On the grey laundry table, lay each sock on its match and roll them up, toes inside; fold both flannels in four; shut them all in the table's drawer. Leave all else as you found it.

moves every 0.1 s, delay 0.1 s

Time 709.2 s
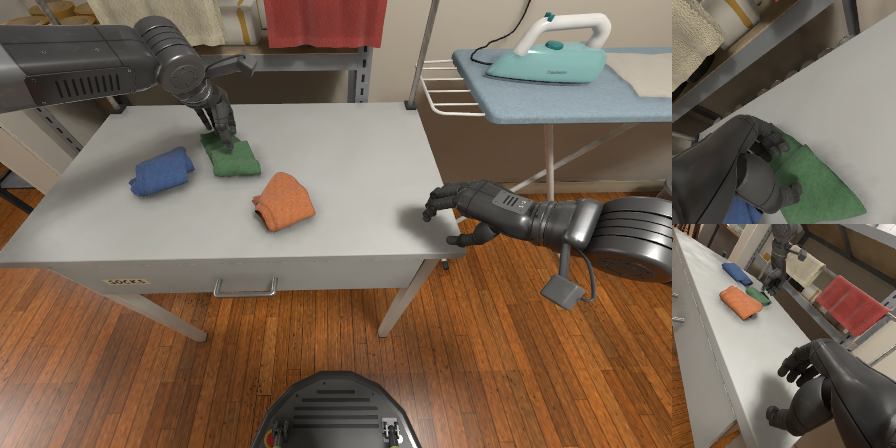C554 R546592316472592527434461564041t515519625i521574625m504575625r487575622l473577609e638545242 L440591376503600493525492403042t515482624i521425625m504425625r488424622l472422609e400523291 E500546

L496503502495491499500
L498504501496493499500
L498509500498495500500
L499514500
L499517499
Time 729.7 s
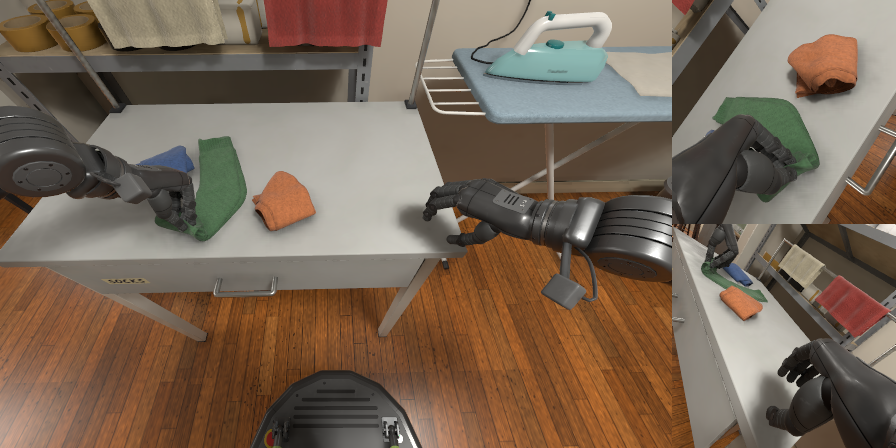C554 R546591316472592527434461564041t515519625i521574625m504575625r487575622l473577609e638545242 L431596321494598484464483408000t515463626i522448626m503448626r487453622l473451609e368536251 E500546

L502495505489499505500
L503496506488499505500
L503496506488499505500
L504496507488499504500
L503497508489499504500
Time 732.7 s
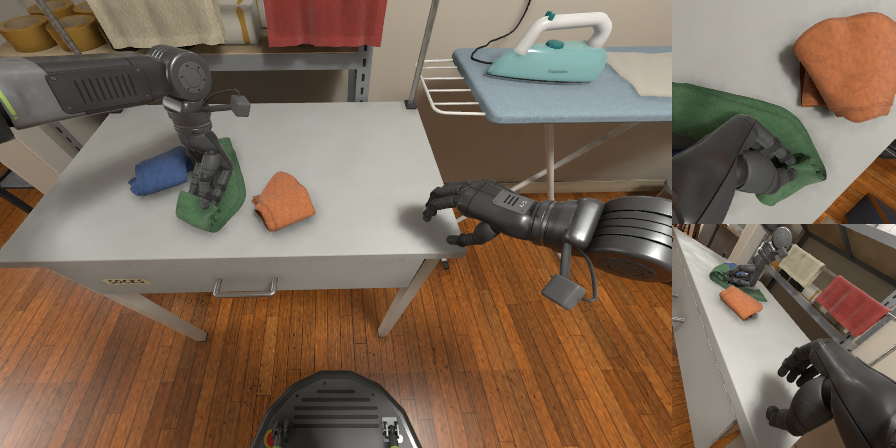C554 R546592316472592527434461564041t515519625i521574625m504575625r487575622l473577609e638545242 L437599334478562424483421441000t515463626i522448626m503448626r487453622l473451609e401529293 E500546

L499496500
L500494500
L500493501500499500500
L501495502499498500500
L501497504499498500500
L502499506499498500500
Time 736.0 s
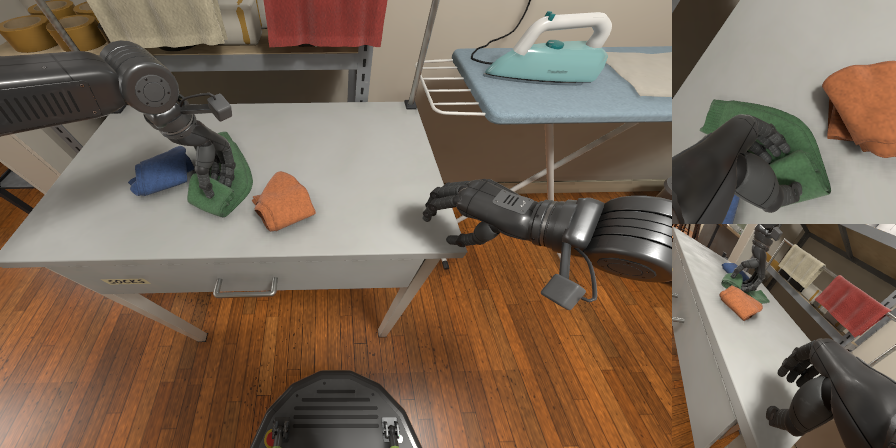C554 R546592316472592527434461564041t515519625i521574625m504575625r487575622l473577609e638545242 L439597344492592463481462410041t515481624i521426625m504423625r487425621l473423609e389527282 E500546

L499492499515500496500
L499490498514500496500
L499489497514500497500
L499489497514499497500
L499488497515499497500e486502481
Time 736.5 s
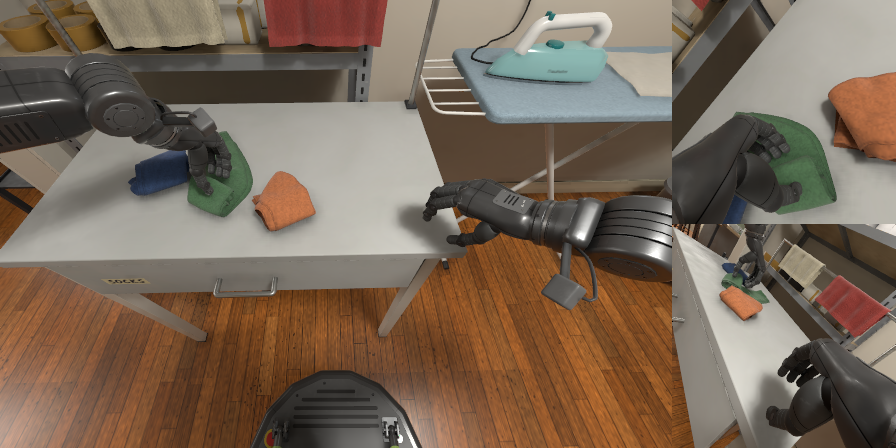C554 R546592316472592527434461564041t515519625i521574625m504575625r487575622l473577609e638545242 L439594345497599486479486403040t515481624i521426625m504425625r487425621l473423609e381527274 E500546

L499488496515500496500e487504481
L500489496514500497500
L499493497509500498500
hold
hold
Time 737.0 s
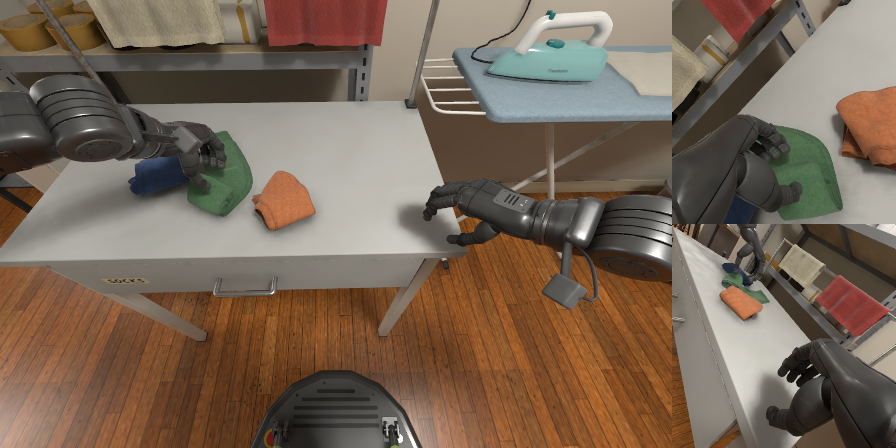C554 R546591316472592527434461564041t515519625i521574625m504575625r487575622l473577609e638545242 L439589345501600507480507402040t515481624i521426625m504425625r487425621l473423609e375529265 E500546

hold
hold
hold
L500499499
L501499499
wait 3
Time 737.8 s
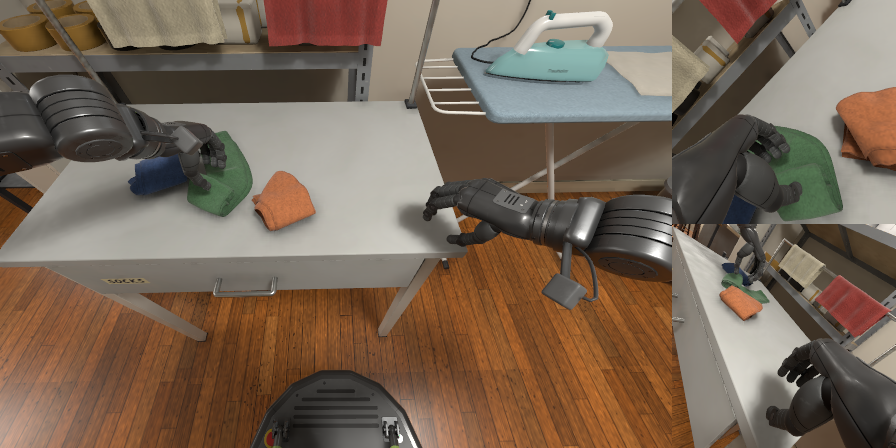C554 R546591316472592527434461564041t515519625i521574625m504575625r487575622l473577609e638545242 L440589345501600507479507402040t515481624i521426625m504425625r487425621l473423609e375529265 E500546

L500499498
L500499497 B501500500
L501499496 B503501500
L502499494 B506502500
L502500492 B508503500
L502500490 B510503500
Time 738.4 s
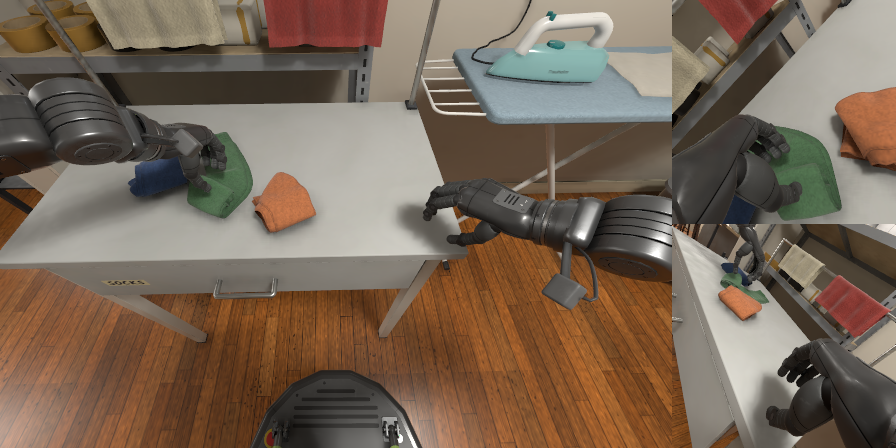C554 R546591316472592527434461564041t515519625i521574625m504575625r487575622l473577609e638545242 L440589343501600507479507402040t515481624i521426625m504425625r487425621l473423609e375529265 E500546

L503500488 B512504500
L505499486 B513504500
L505499484 B514505500
L505499483 B515505500
L505499483 B516505500
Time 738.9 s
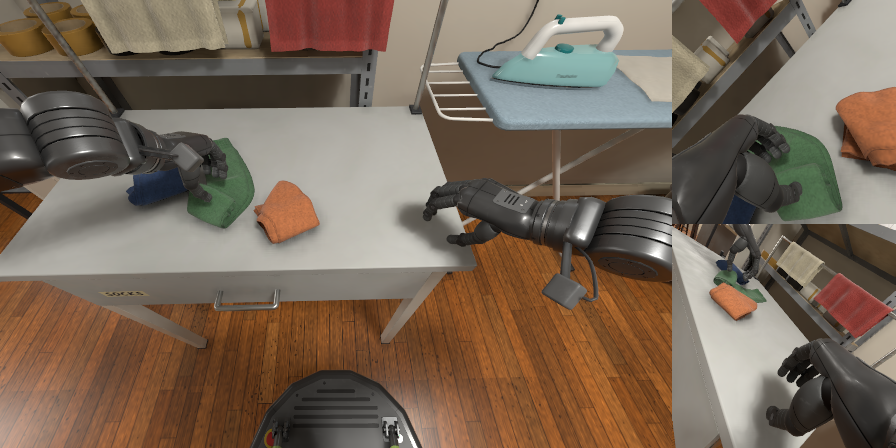C554 R546591316472592527434461564041t515519625i521574625m504575625r487575622l473577609e638545241 L442589337501600507480507402040t515481624i521426625m504425625r487425621l473423609e374530262 E500546

L505499483 B516505500
L505500483 B516505500
L505500484e497499495 B515505500
L505499484e499496496 B514505500
L505499485e498497496 B513504500
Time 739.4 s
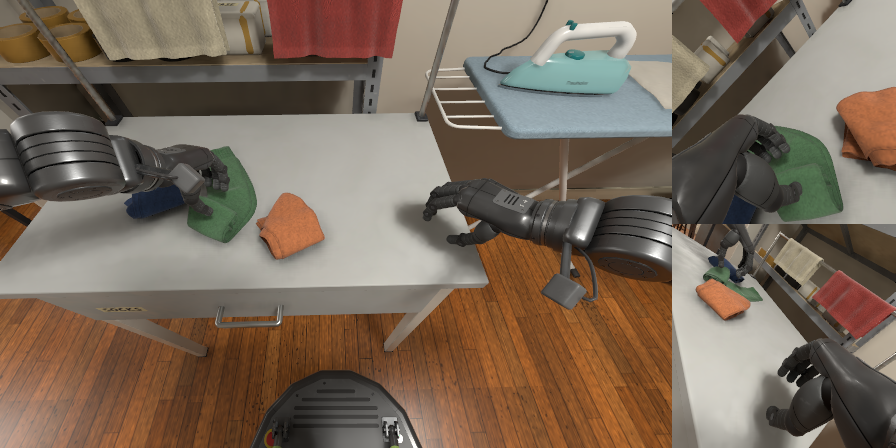C554 R546592316472592527434461564041t515519625i521574625m504575625r487575622l473577609e638545241 L445590329501600507479507402040t515481624i521426625m504425625r487425621l473423609e373531259 E500546

L504499487 B511504500
L504499489 B509503500
L503498492 B507502500
L501499493 B506501500
L501499496
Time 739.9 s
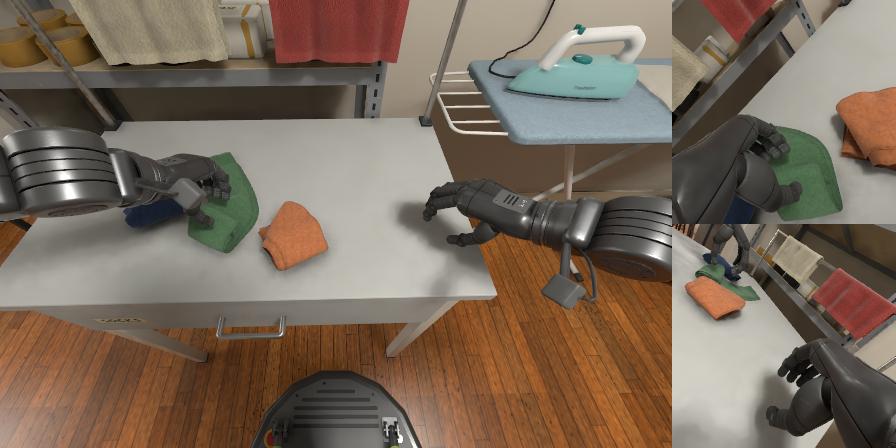C554 R546592316472592527434461564041t515519625i521574625m504575625r487575622l473577609e638545242 L447589324501600507480507402040t515481624i521426625m504425625r487425621l473423609e372531259 E500546

hold
hold
hold
hold
hold
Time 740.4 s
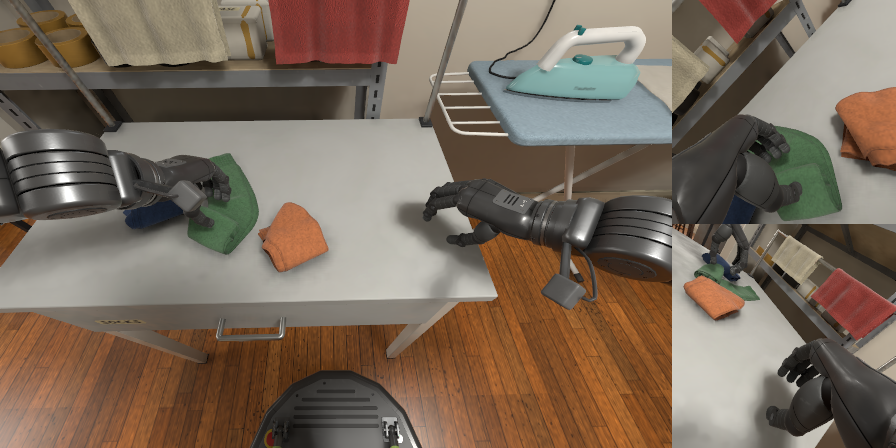C554 R546592316472592527434461564041t515519625i521574625m504575625r487575622l473577609e638545242 L447589324501600507479507402040t515481624i521426625m504425625r487425621l473423609e372531259 E500546

L498500495500501500500i500499500l500499500
L497500491501503500500
L496500486501504500500
L495501485501505499500
L495502485501505499500
L495503486501505499500
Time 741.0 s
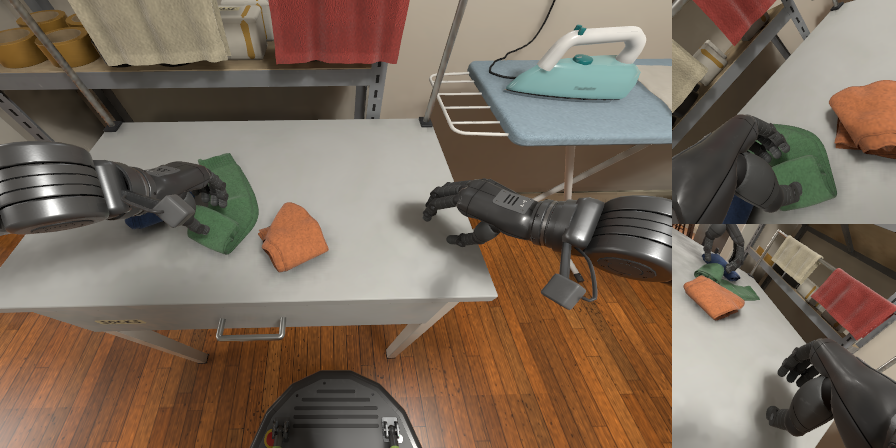C554 R546592316472592527434461564041t515519625i521574625m504575625r487575622l473577609e638545242 L446590319502600508475508404041t515481625i521425625m504425625r487425621l473422609e369534254 E500546

L497504489502506500500
L497506492502506500500
L498508495503504499500
L499509497503502498500
L500510499504501498500
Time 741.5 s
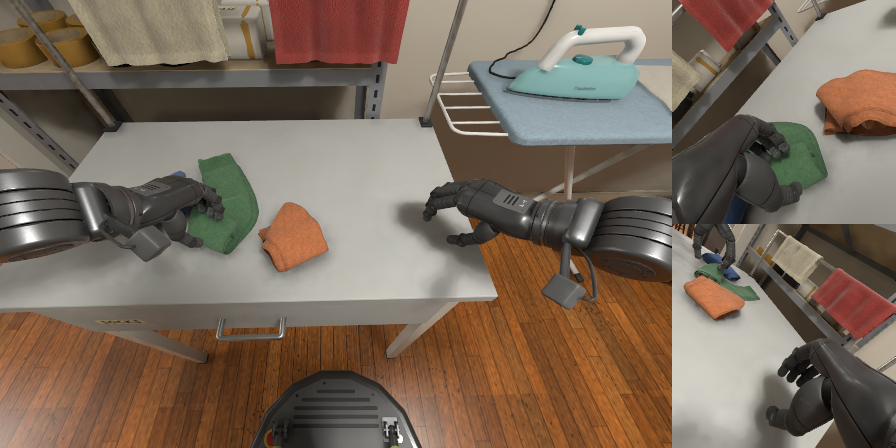C554 R546592316472592527434461564041t515519625i521574625m504575625r487575622l473577609e638545242 L444592315503599511467511406041t515481625i521425625m504425625r487425621l473422609e366539246 E500546

L500512500504500499500
L500513500504500499500
L500514500504500498500
L500512501504500498500
L500511500503500499500
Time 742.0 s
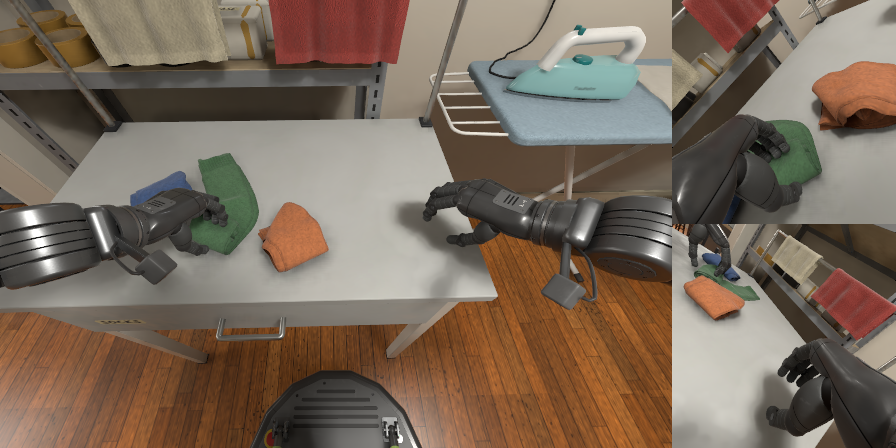C554 R546592316472592527434461564041t515519625i521574625m504575625r487575622l473577609e638545242 L444598315506598517466518408041t515481625i521425625m504425625r487425621l473422609e365543244 E500546

L501506500
hold
hold
hold
L500500501t500497500i500502500m500502500r500502500l500503500
L500500502t500495500i500504500m500505500r500505500l500506500
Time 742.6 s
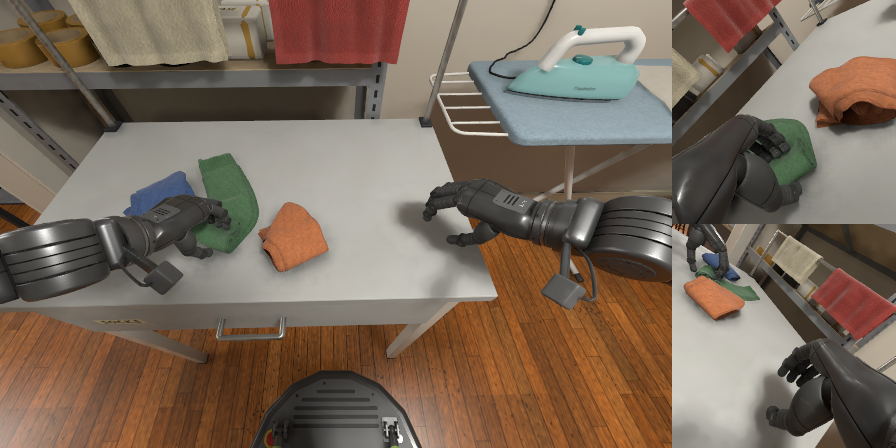C554 R546592316472592527434461564041t515519625i521574625m504575625r487575622l473577609e638545243 L445601315507598520467521408041t515481624i521425625m504425625r487425621l472423609e365544244 E500546

Lt500495500i500504500
L501500502t500495500i500504500m500504500r500505500l500505500
L501499502t500496500i500504500m500504500r500505500l500505500
L501499502t500496500i500504500m500504500l500505500
L500499502t500495500i500505500m500504500r500505500l500505500
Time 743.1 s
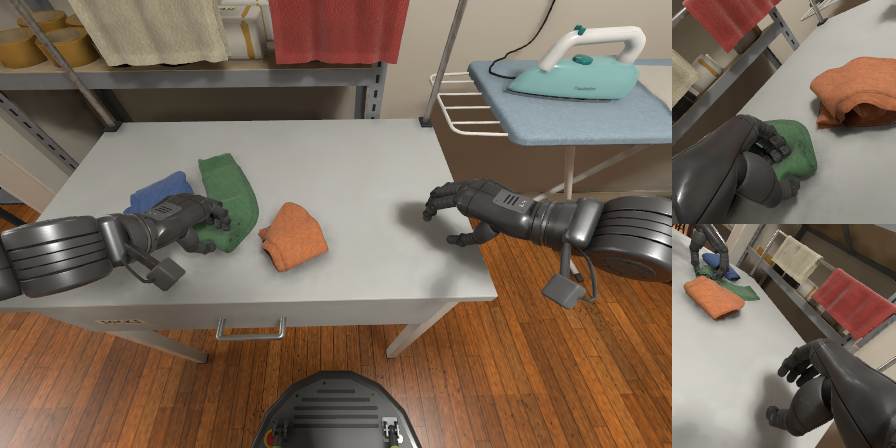C554 R546592316472592527434461564041t515519625i521574625m504575625r487575622l473577609e638545242 L445601316507598520467521408027t515474625i521431625m504432625r487432621l472431609e366543245 E500546

L500500502t500495500i500505500m500504500r500505500l500505500
L501499502t500495500i500505500m500504500r500505500l500505500
L501499502t500495500i500505500m500504501r500505500l500505500
L501499502t500495500i500505500m500504501r500505500l500505500
L500500502t500495500i500506500m500505500r500505500l500505500
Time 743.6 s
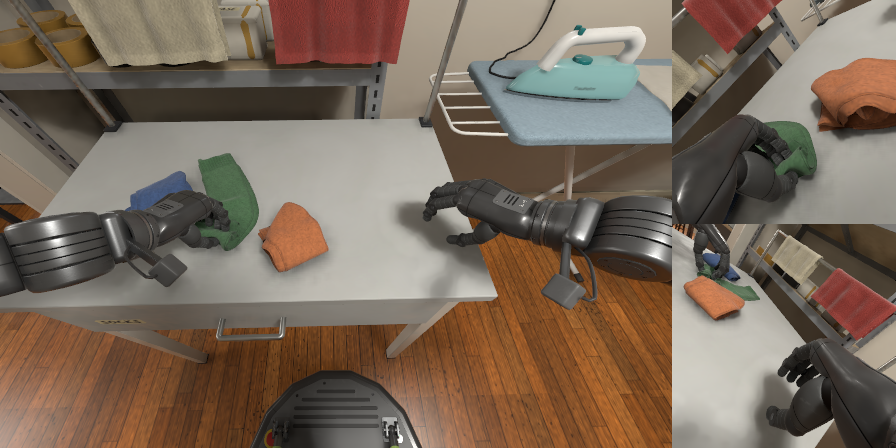C554 R546592316472592527434461564041t515519625i521574625m504575625r487575622l473577609e638545242 L445601317507598520466521408014t515467625i521438626m504438625r487440622l472439609e366543246 E500546

L501500502t500494500i500506500m500506500r500505500l500505500
L501500502t500494500i500507500m500506500r500505500l501505500
L501499502t500492499i500508499m500506499r500506500l501505500
L500500502t500496499i500509499m500507499r500506500l500505500
L500500502i500508498m500507499r500506500l500505500
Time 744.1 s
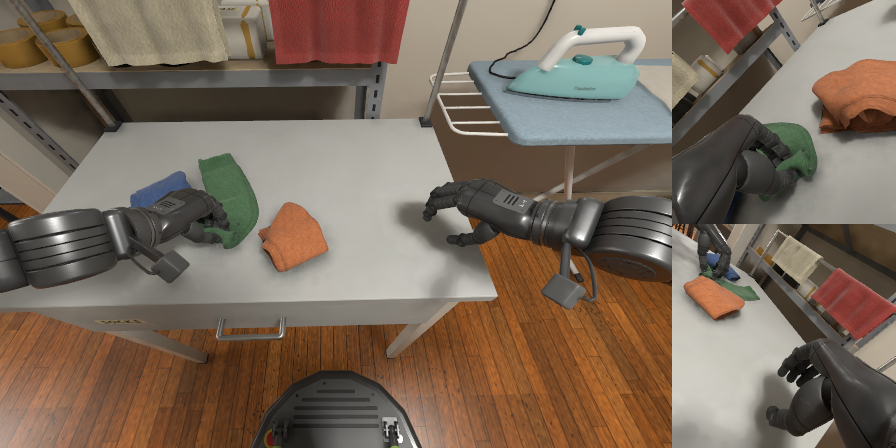C554 R546592316472592527434461564041t515519625i521574625m504575625r487575622l473577609e638545242 L446600318507598520466521408006t515465626i521444627m504444626r487447622l472447609e366542248 E500546

L500500502i500504498m500507499r501505499l500503500
Lt500492498i500504499
L500500501t501478493i499511496m501505497
Lt503466486i498518493m501508495r500501500
Lt505457479i497523489m501511493
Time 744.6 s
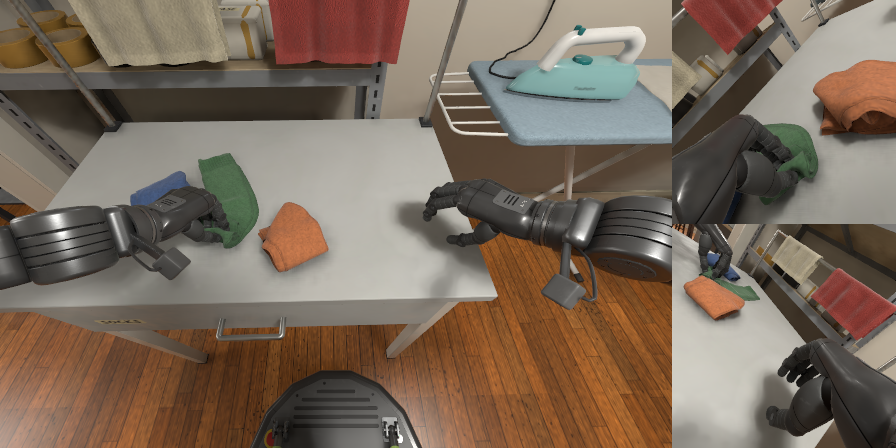C554 R546592316472592527434461564041t515519625i521574625m504575625r487575622l473577609e638545243 L446600319507598520466521408004t515466626i522447626m504448626r488452622l472451609e366542248 E500546

hold
hold
Lm502511494
hold
L500500500499500500500
L500498500497499501500
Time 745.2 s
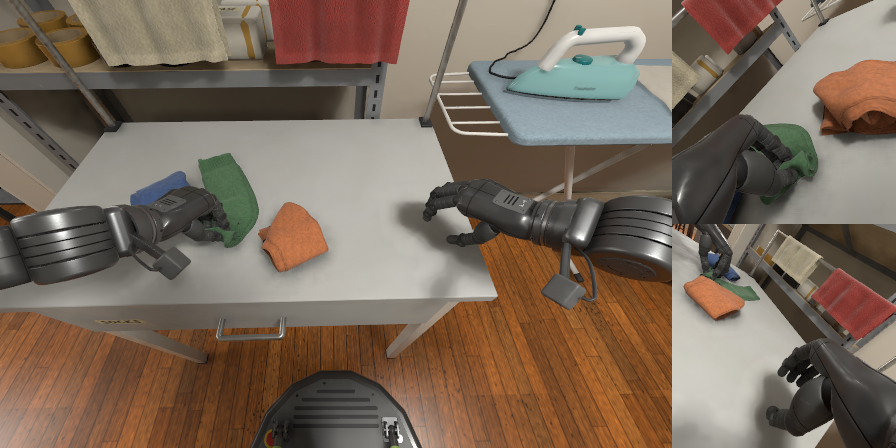C554 R546592316472592527434461564041t515519625i521574625m504575625r487575622l473577609e638545242 L446600319507598520466521408003t516465626i522446627m505448626r488452622l472451609e366542248 E500546

L500497501495499502500
L501496501493499502500
L501496502493499502500
L501494502492499503500
L501494502491499503500
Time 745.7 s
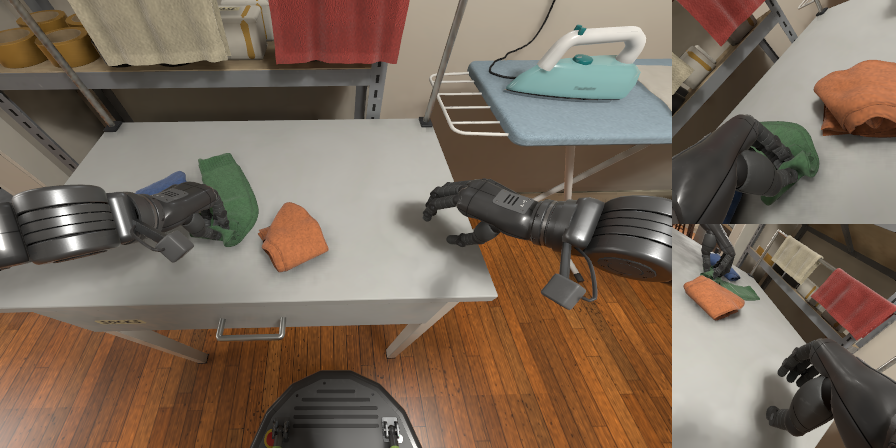C554 R546592316472592527434461564041t515519625i521574625m504575625r487575622l473577609e638545242 L446599319504599511468511406003t516465626i522446627m505448626r488452622l472451609e368539252 E500546

L501494502491499503500
L501494502490499503500
L501494503490499504500
L501494503489498504500
L501495504489498504500
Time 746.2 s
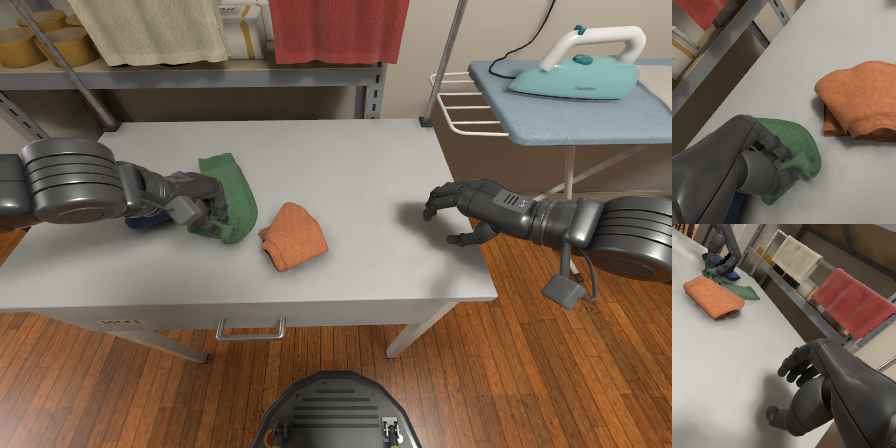C554 R546592316472592527434461564041t515519625i521574625m504575625r487575622l473577609e638545242 L446597320499600494469494405003t516465626i522446627m505448626r488452622l472451609e371534259 E500546

L501495504488498504500
L501495504488498504500
L501495504488497504500
L502495505488496503500
L502495506488495503500
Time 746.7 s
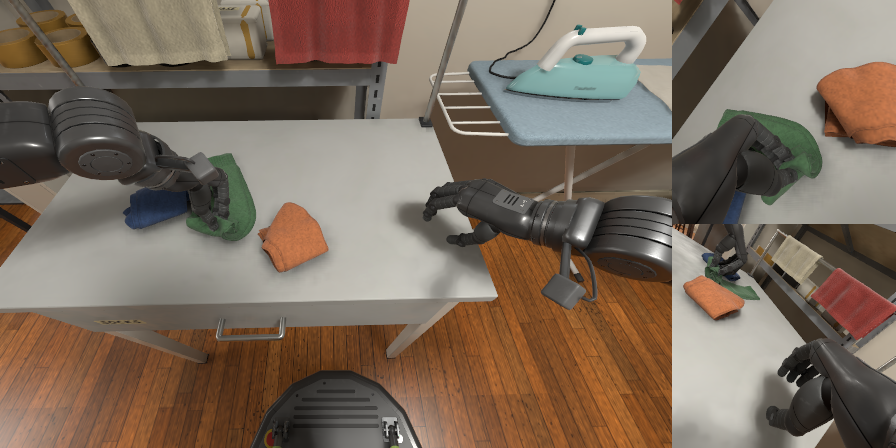C554 R546592316472592527434461564041t515519625i521574625m504575625r487575622l473577609e638545242 L446595321493596475474474407002t515464626i522446627m505448626r488452622l472451609e377528267 E500546

L502496507489495502500
L501496508489495502500
L501497508488494502500
L501497509488494503500
L502498509488494503500
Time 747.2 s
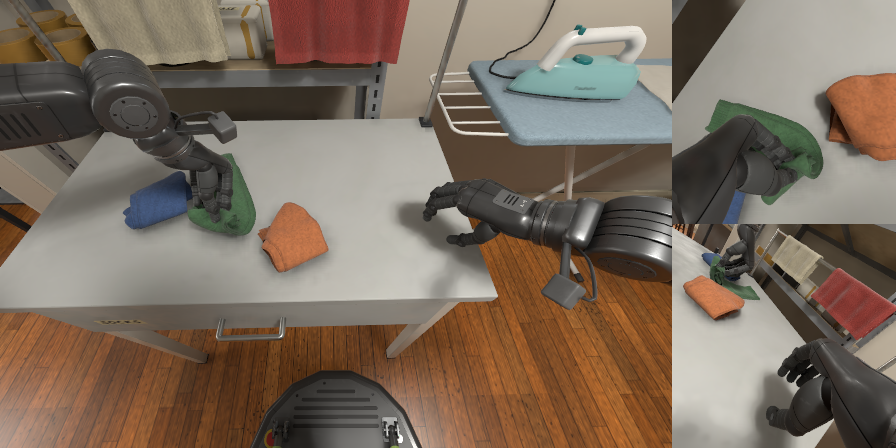C554 R546592316472592527434461564041t515519625i521574625m504575625r487575622l473577609e638545242 L447593324493589455484455412002t515464626i522447626m505448626r488453622l472451609e383525275 E500546

L501498510489495503500
L501499509489495502500e517497516
L501500509490495501500e516497514
L501501508490494501500e514500513
L500502508491494501500
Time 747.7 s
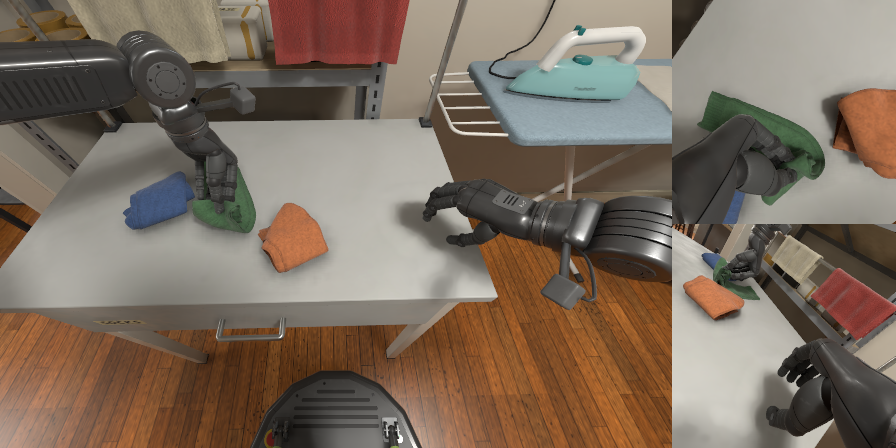C554 R546592316472592527434461564041t515519625i521574625m504575625r487575622l473577609e638545242 L448592328495579439493439421002t515464626i522447626m505448626r488453622l472451609e391523284 E500546

L500502508491494501500
L500505508491494501500
L500505508491495500500
L500505508492495500500
L500505507493496500500
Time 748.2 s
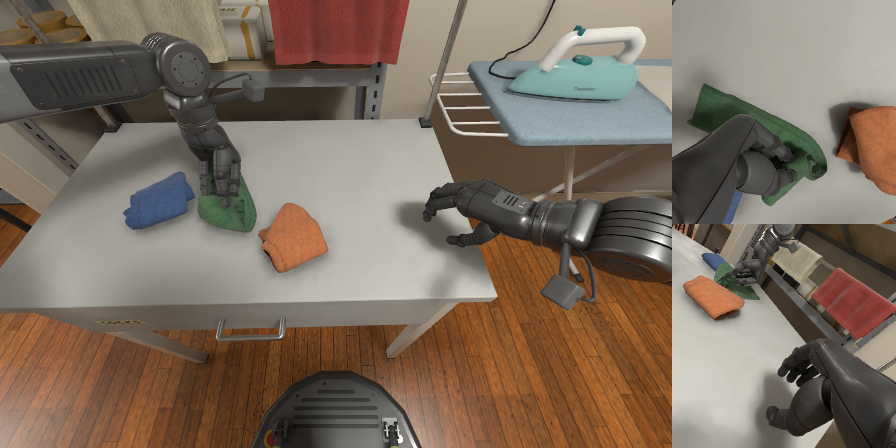C554 R546592316472592527434461564041t515519625i521574625m504575625r487575622l473577609e638545242 L448594332501569428500428431002t515464626i522447626m505448626r488453622l472451609e398526290 E500546

L501507506494496500500
L501510505494496500500
L500510504496497500500
L499506502
hold
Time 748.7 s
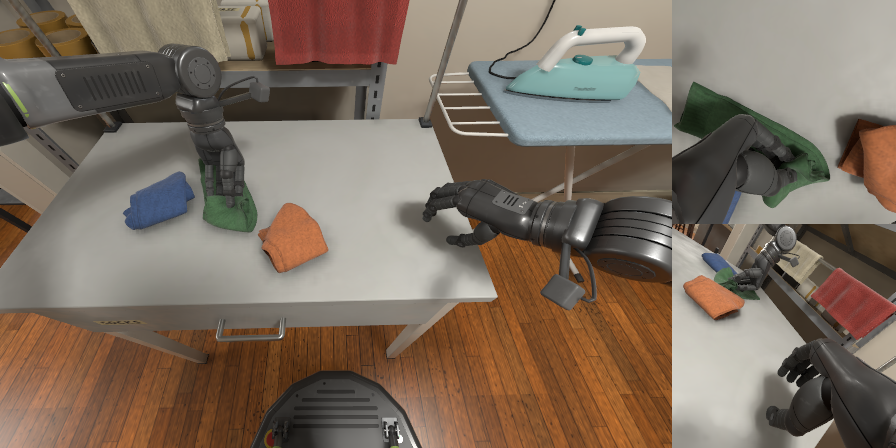C554 R546592316472592527434461564041t515519625i521574625m504575625r487575622l473577609e638545242 L449598335505562422504421438002t515464626i522447626m505448626r488453622l472451609e402530294 E500546

L499499499500500500500
hold
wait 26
L500498498505500500500
L500497497511500500500
L499497497516500501500e484487486
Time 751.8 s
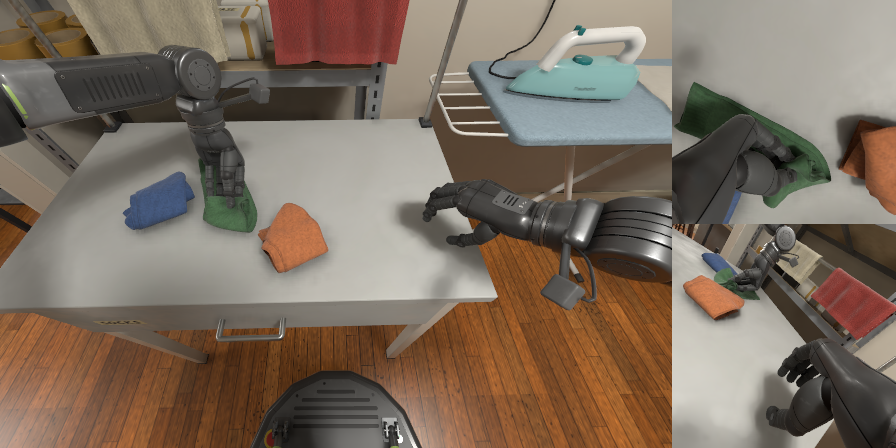C554 R546592316472592527434461564041t515519625i521574625m504575625r487575622l473577609e638545242 L449599335505565424504424436002t515464626i522447626m505448626r488453622l472451609e402530294 E500546

L499498496515500501500
L500499497510500501500
hold
hold
hold
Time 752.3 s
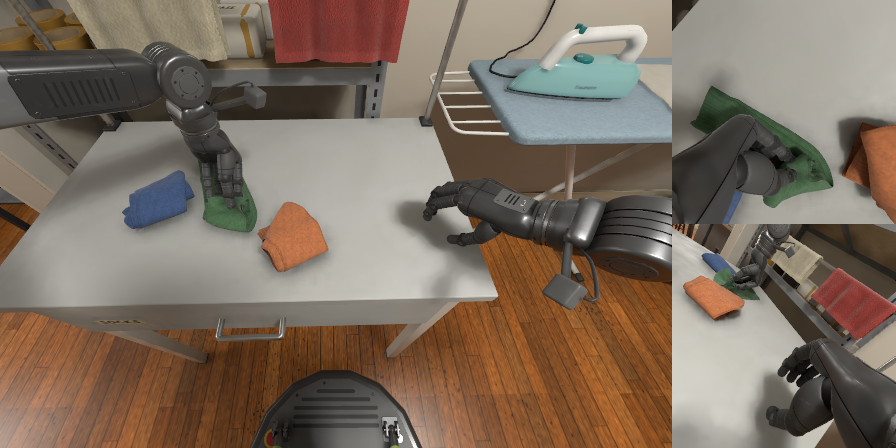C554 R546591316472592527434461564041t515519625i521574625m504575625r487575622l473577609e638545242 L449598334504577436505436423002t515464626i522447626m505447626r488453622l472451609e397526289 E500546

L499499499
hold
L499498499504500500500t504464483i497519491m500509495r500498500l500498500
L500497500511500500500t502484493i499504497m499497498r500493500l498490501
L501496501517500501500t500507498i499487500m499486499r499475502l499479501
L500497503519500501500t500517499i499482499m500482500r500476500l500479500
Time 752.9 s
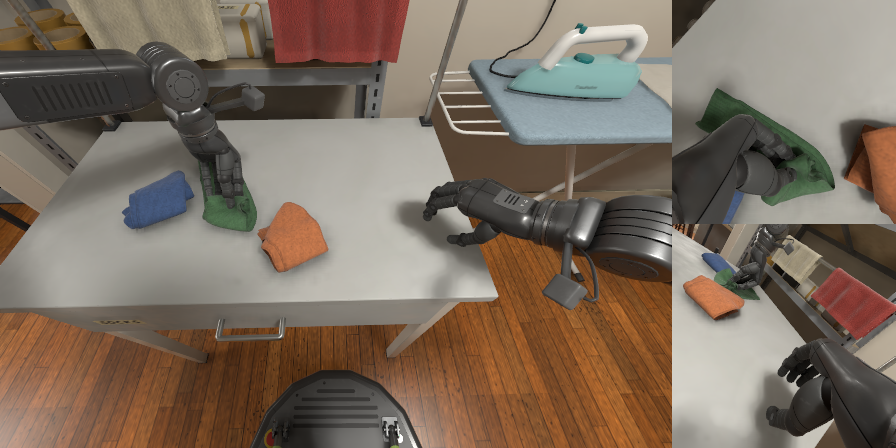C554 R546591316472592527434461564041t515519625i521574625m504575625r487575622l473577609e638545242 L449598335504582443505443418004t515462625i523444626m504443625r487448622l471445610e395525287 E500546

L499497505519499501500t500521500i498482499m500484500r500482499l501486499e489492487
L499497506519499501500t500513500i499490499m500491500r501494498l501492499e490493488
L500496506519500501500t500504501i499497500m500497500e491494489
L500496505519500501500t500499500e491498490
L499496504519500501500i500501500m500501500l501499500e491498490
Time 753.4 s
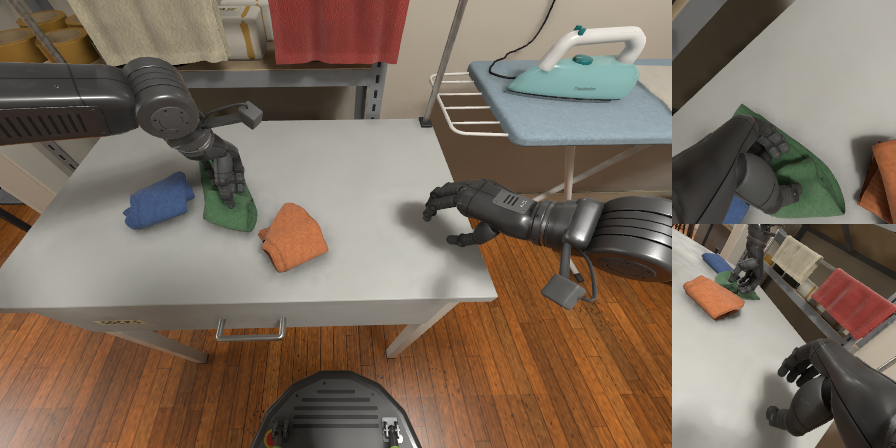C554 R546592316472592527434461564041t515519625i521574625m504575625r487575622l473577609e638545242 L449598339502596471507471405041t515482624i521426625m504425625r488426621l472425609e390522282 E500546

L499497501519500501500t500499500
L499493500520500501500
L500489498519500501500
L500485500516500501500
L500485500
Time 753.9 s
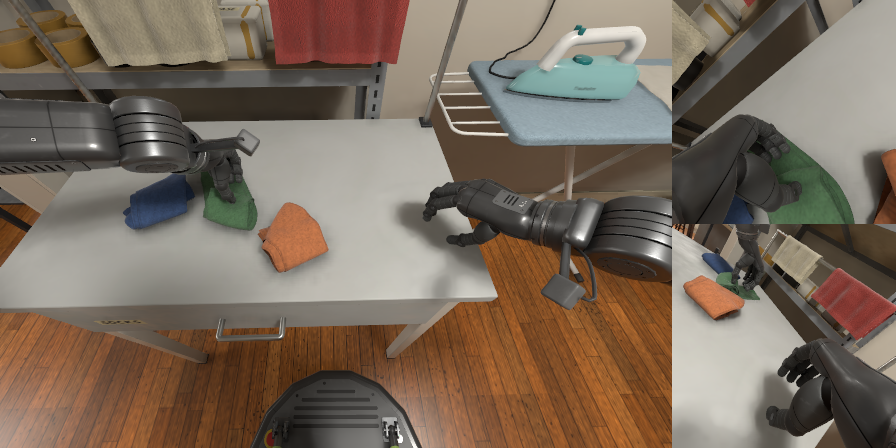C554 R546592316472592527434461564041t515519625i521574625m504575625r487575622l473577609e638545242 L449595341500600502507502400039t515480624i521426625m504426625r488426621l473424609e385523277 E500546

L499487501
L499487500
L500489500
L500493499
hold
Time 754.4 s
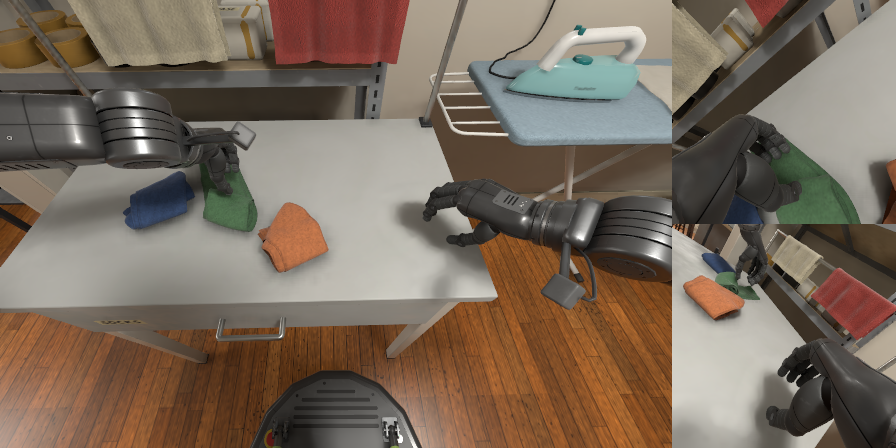C554 R546592316472592527434461564041t515519625i521574625m504575625r487575622l473577609e638545242 L449589342500600507507507400039t515480624i521426625m504426625r488426621l473424609e384522275 E500546

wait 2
L500499493501502500500t500503500i500497500m500497500r500497500l500497500e498498496
L500499486502504500500
L500499479502506500500t500503500i500497500m500497500l500497500
L499500477502507500500
L499500476502509500500
